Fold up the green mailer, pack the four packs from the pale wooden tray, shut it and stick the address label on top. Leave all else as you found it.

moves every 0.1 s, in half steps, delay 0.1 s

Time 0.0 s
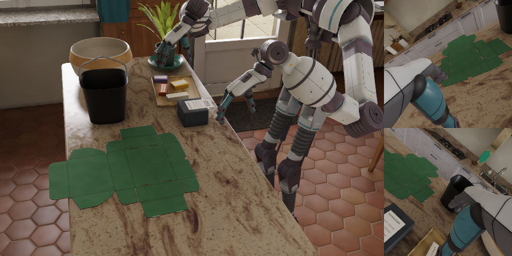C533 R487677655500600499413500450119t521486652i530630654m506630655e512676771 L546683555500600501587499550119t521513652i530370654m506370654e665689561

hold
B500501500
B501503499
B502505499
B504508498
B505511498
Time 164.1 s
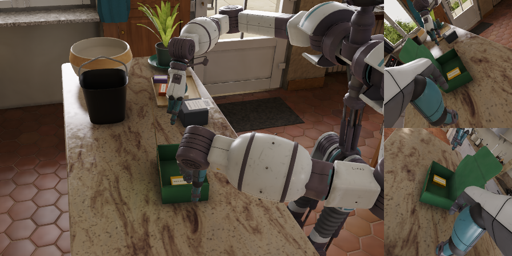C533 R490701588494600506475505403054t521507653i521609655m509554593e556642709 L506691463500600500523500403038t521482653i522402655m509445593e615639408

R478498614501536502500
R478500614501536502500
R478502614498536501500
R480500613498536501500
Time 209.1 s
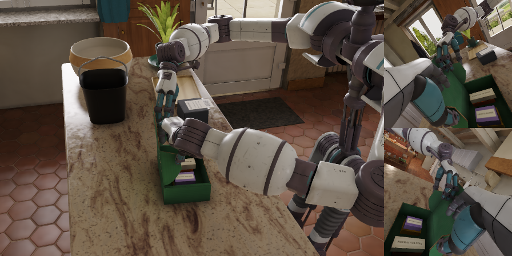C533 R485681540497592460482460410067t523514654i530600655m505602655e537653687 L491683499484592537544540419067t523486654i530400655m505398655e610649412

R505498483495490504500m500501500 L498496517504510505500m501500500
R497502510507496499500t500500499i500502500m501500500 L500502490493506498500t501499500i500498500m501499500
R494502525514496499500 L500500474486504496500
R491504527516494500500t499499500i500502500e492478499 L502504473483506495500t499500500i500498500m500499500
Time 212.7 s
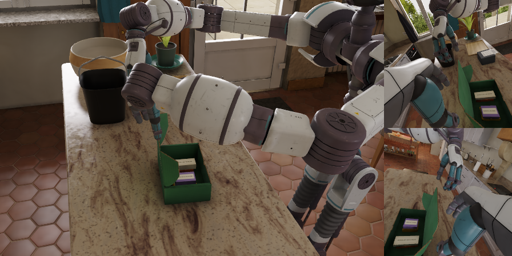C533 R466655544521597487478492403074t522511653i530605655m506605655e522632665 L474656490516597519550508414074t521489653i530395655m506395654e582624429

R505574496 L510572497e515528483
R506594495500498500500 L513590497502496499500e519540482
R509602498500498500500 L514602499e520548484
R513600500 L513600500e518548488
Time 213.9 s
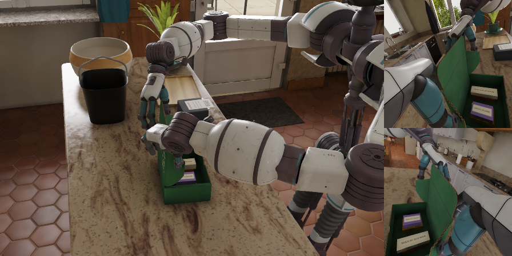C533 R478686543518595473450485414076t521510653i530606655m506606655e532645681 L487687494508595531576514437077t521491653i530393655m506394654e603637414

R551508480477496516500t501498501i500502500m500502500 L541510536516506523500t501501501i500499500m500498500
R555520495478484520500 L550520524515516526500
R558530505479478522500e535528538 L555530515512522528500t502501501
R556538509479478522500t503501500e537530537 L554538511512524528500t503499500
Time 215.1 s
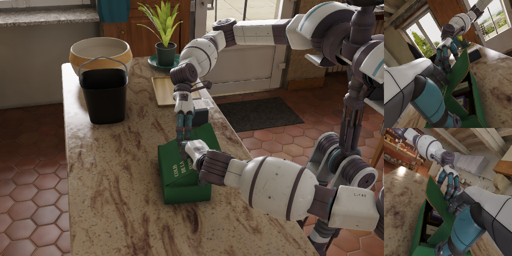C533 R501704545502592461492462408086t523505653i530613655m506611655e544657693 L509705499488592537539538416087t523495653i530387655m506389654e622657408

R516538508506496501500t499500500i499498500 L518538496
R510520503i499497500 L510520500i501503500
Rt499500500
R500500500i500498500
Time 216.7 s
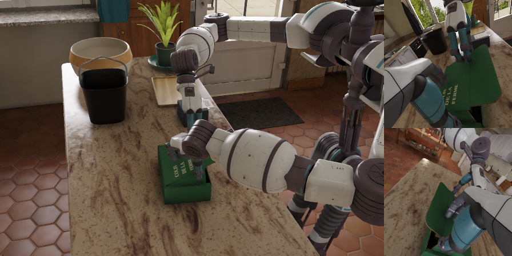C533 R510694542509599492506491401050t522522654i530592654m506592655e532647681 L502701501511598518563507423095t521500653i530384655m506384654e607643412

R526474465528488496500t500503499i500494499m500495499 L467500523484474477500
R534478468526490497500t500501500i500499500m500498500e463464430 L467502523486476476500
R550486476522492498500m500499500e472468445 L466500522486476476500
R563492489514494499500t500508499i500497500m500498500e485480468 L467500523487474477500
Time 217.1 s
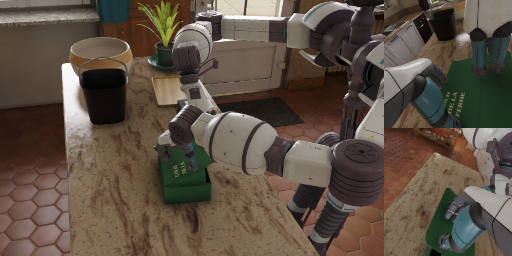C533 R516688536511599512514511402042t522526653i529588654m506589654e522640665 L496701506527596512576487436096t521501653i530384655m506384654e594636419

R568502502507496499500t500502500i500499500m500499500e497494492 L470500524485474478500
R553518509t500505499i500497500m500498500 L470500524484476477500
R532540508t500497500i501502500m500501500 L467500523484476477500
R515560503 L466504522486476476500
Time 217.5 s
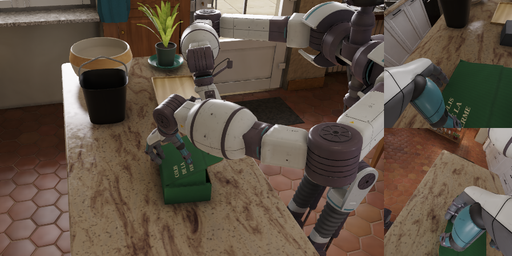C533 R528689535510598519517518403037t522530653i529587654m506587654e521638662 L490701510541591509582467452096t521501653i530384655m506384654e582631429

R510568503i500502500 L466506519486476476500
R511566501 L471522515486482473500
R511562501e505524503 L482546512488494469500e441510574
R512560503m500502501 L495556509491504469500
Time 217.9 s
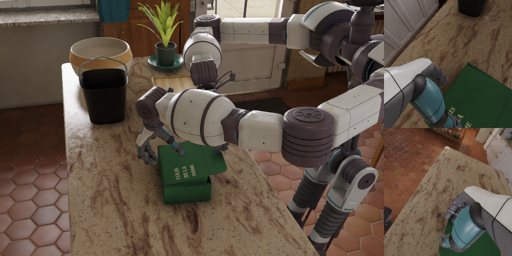C533 R531702536511598519517517403040t522528653i530588654m506587654e522645663 L484703514557582509580448470096t521501653i530384655m506384654e570628441

R512560503 L502542506493508475500
R511556501 L504520502496506485500
R511554501 L506508501
R507552502
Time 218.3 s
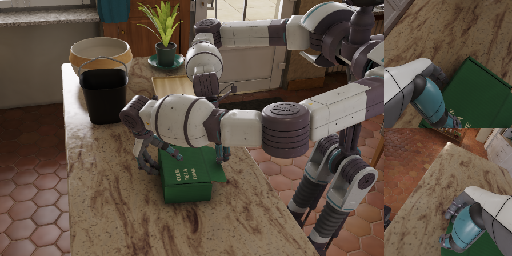C533 R533713536511598519517517403040t522527653i530588654m506587653e523650664 L485711516571570503568433470096t521501653i530384655m506384654e562633453

R504548502502500499500m500504502
R494534499
R483512498
R472488497e495486494
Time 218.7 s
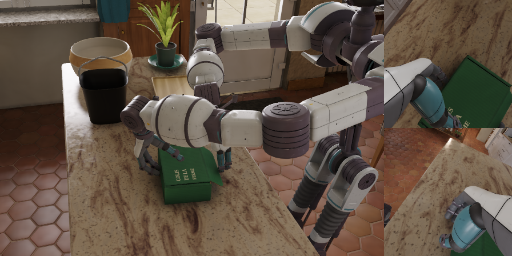C533 R534723536511598519517517403041t522527653i530588654m506589655e524655663 L485711515571570503568433470096t521501653i529383654m506384654e562633453

R468468495e492476493 Li501502500
R464454493
R461450493m498499499 Li501506501
R464454493m498498499 Li501508502
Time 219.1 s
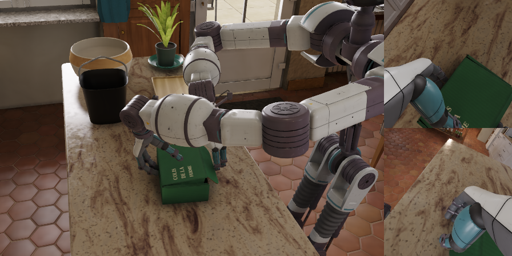C533 R530718536511597520518517403042t522527653i530588654m507591656e523652662 L485711515570571503568433471098t521500653i529379653m506384654e562632453

R472460494
R476468496 Li501509502
R475476497m499499500 Li501509501
R471482495 Li501509501
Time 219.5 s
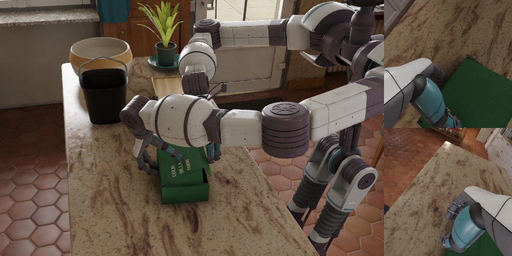C533 R524710535511597519518517403041t522527653i530588654m506589655e522648661 L484711515570571503569433471097t521500653i530381654m506384654e562632453

R468486495m499498499 Li501509501
R471492495 L504502499500500503500
R482496496 L510504500503496513500
L514506499506494521500
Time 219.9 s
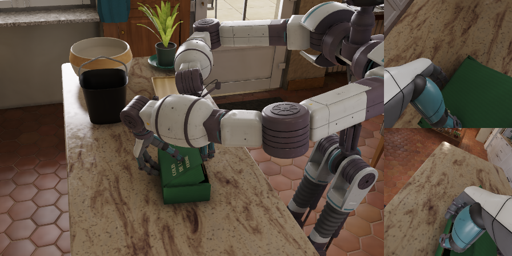C533 R519708534512597520518517403041t522527653i530588654m506589654e521648659 L485711515570571503569434471096t521501653i530384655m506384654e562632452

R500494500m499499500 L519510498506494523500i500505500
R503492500 L523516500506494523500t501498500
R503494500m499500501e501490507 L521518501505494526500t501498500i499502500
R511492501 L520520499507494528500i499501500
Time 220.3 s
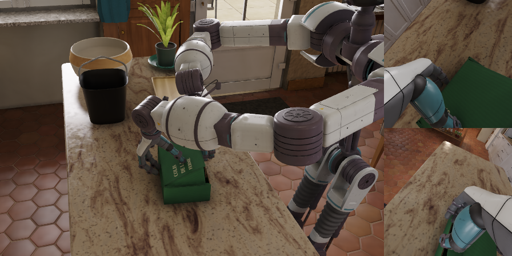C533 R520708534511597520519518403040t522527653i530588654m506587654e521647659 L486712515558581508580446473094t520501653i530388655m506384654e571632441

R522484503m498501500 L520520499507494528500e547502447
R535474506 L520520499507494528500i500499500e546504451
R543464507m500501500 L516512500505496526500e541504458
R545456508 L514510502505498522500t502498500i501499500e534506466
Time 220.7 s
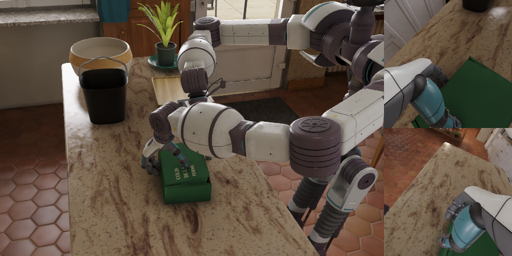C533 R524706535511597520517518403040t522527653i530588654m504588654e522646661 L488715515544589512588460474094t521500653i529387655m506384654e577632434

R542450508m501500500 L510512503505498519500i500499500e529508472
R528456506m501500500 L506508501506498513500i501499500
R512478503 L504506502t502499501
hold
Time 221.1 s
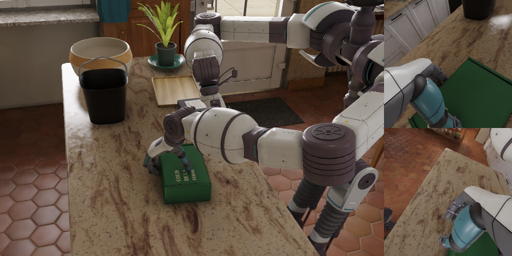C533 R533696536511598519517517403040t522527653i530588654m505588654e522641664 L489716515532593515593472475094t521499653i530385655m506384654e582633428

Lt501500501i500499500
L501504502
hold
R502498499
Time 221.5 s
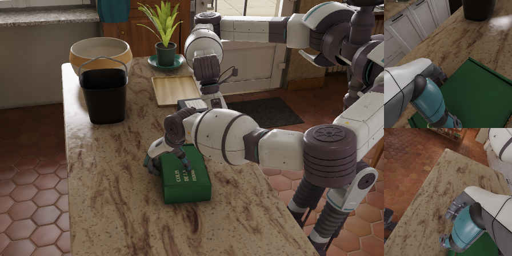C533 R533696536511597519517517403040t522527653i530588654m506588654e522641664 L489717516532593516593473474096t522500654i530384655m506384654e583633428

hold
R500498500
hold
hold
hold
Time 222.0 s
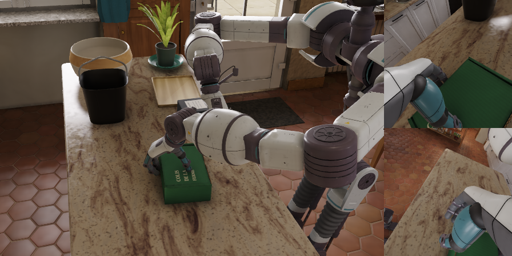C533 R533695536511597519517517403040t522527653i530588654m506588654e522641663 L490717516532593516593473474095t522500654i530384655m506384654e583633428

R490496523495508504500t500502500i500498500m500497500 L498478497t500504500i500497500m500496500
R478492550491516507500t500501500i500500501m500499500 L494450489500500503500t500501499i500502500m500502500
R468488579486526511500t500506499i500497499m500498499 L500422472499504506500t499496499i500506500m500506500
R465488594484530512500t500501500i500498500m500499500e571488622 L517418454501510507500t499491500i500510500m500511500e544462462
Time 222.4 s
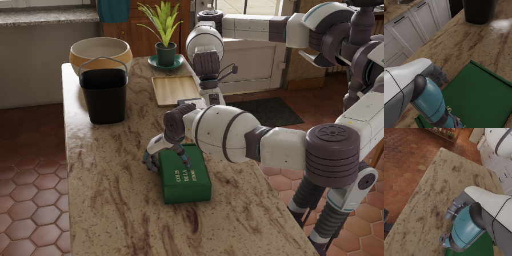C533 R530694542509599514509514401038t522529653i530588655m506587654e525641671 L489710514531594516593474474097t522501653i530384655m506384654e583631427

R463490601486532514500t500501500e582484626 L534436427500516513500t499490500i500511500m500511500e569476445
R462488597484530515500t500506499i500495499m500497499e591484619 L545456408502524519500t500489500i500511500m500511500e590494436
R461490592484530515500t500500501i500499500m500499500e596486612 L549474398503528520500t500489500i500505500m500505500e603510434
R459488593484532515500t500502500i500498500m500499500 L549474398505530522500t500497500i500505500m500505500e605512440
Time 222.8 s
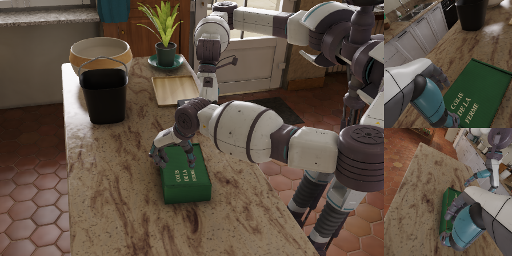C533 R521692562501600501486501401030t522533652i530583654m506584654e542638696 L495698498522597513591485462071t521489653i530398655m506398654e597626417

R459490596486532514500t500497501i500502501m500501501 L549476400502530522500t500497500i500504500m500503500e606514447
R459490599486532514500 L548474403502530522500t500497500e604514454
R460490598484532515500 L550472402502528522500t500495500i500503500e601514461
R462492597483532514500t500499500 L549476400503528520500t500499500i500501500e599516467
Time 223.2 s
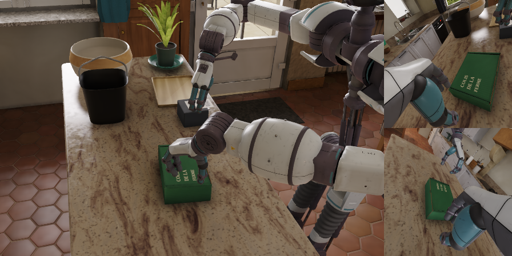C533 R512689582489599491464488408033t522531653i530584655m506585655e563634716 L505692477507599511582501443062t521484653i530402655m506401654e619629405

R460488595484530515500 L547474399503530520500t500499500i500501500m500501500e593514475
R460488595486532514500 L544476401503528520500i500499500e584512480
R460492595486532514500 L540484418501524517500e567510485
R463492588486530514500 L528490439501518512500
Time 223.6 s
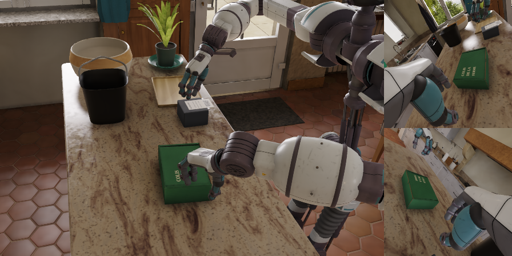C533 R504687602477596483446473420034t522531653i530585655m506585655e586629728 L514687457493599513568514428060t521482653i530402655m506402654e639631400

R475494558490518510500 L514490466501510507500
R490500523
L497502500
hold
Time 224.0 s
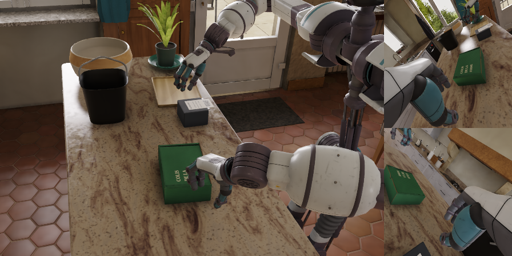C533 R499686612469593480440465429034t522531653i530585655m506585655e597625733 L517685451489598513563517424060t521482653i530402655m506402654e646633398

hold
hold
hold
L503500500
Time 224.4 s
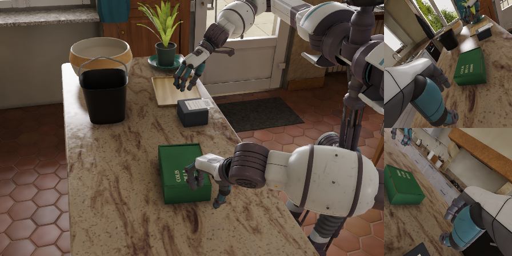C533 R499686611469593481440465428034t522531653i530585655m506585655e597625733 L517685451489599513563517424060t521482653i530402655m506402654e645633398

hold
hold
hold
hold
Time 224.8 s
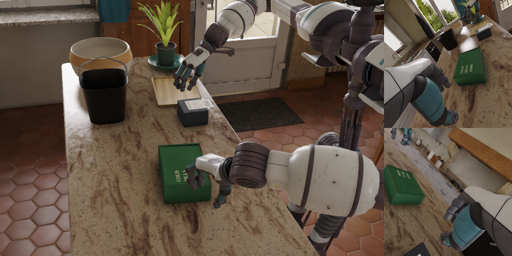C533 R499686611469593481440465428034t522531653i530585655m506585655e597625733 L517685451489599513563517424060t521482653i530402655m506402654e646633398

B498501500
B493506500
B485512500
B476519500
B468525500
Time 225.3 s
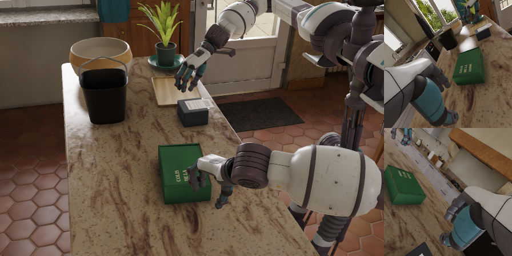C533 R501686610470593481439465428034t522531653i530585655m506585655e600625731 L519685450490599513563517424060t521482653i530402655m506402654e649633397

B462530500
B458534499
B456536499
B455536499
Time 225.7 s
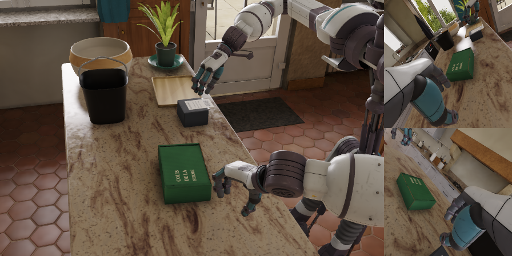C533 R520686603469593481440465428034t522531653i530585655m506585655e618625724 L538685443489599513563517424060t521482653i530402655m506402654e666633390

B455535500
B457534500
B461532500
B466528500
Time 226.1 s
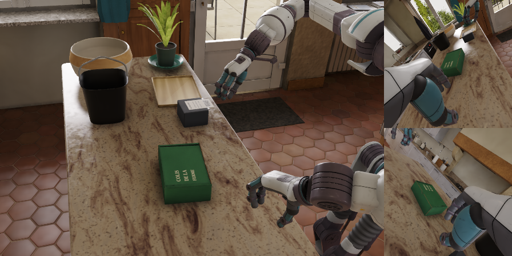C533 R543686595469593481439465428034t522531653i530585655m506585655e641625716 L560685434489599513563517424060t521482653i530402655m506402654e688633382

B472522500
B479516500
B487510499
hold
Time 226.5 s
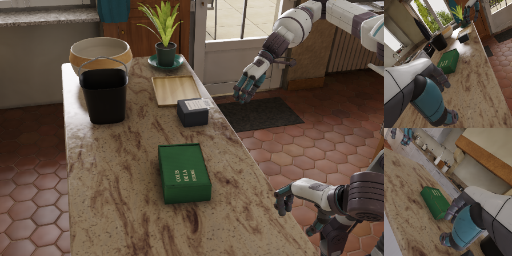C533 R558685589469593481439465428034t522531653i530585655m506585655e655625710 L575685428489598513563517424060t521482653i530402655m506402654e703633376

hold
hold
hold
L502498499
